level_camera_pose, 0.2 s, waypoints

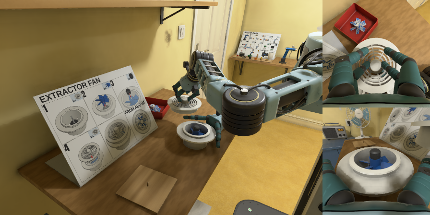R 162 477 735, -80 12 -58, -59 -1 81, 112, tips 18 -95 112, 19 95 113, -19 95 113, -19 -95 113. L 107 369 859, -17 82 54, 95 0 30, 31, tips 19 24 131, 19 -24 131, -19 -21 131, -19 19 130. Base. Camera 520, 1 45 89, 100 -2 0
R541619434420512442441499581112t500500500i500500500m500500500r500500500 L527592465483582554595500530031t500500500i500500500m500500500r500500500 B500500500

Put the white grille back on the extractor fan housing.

R541619434420513441441500581112t500500499m500501499r500500499 L535591441485583554596499528031m500517493r500481492
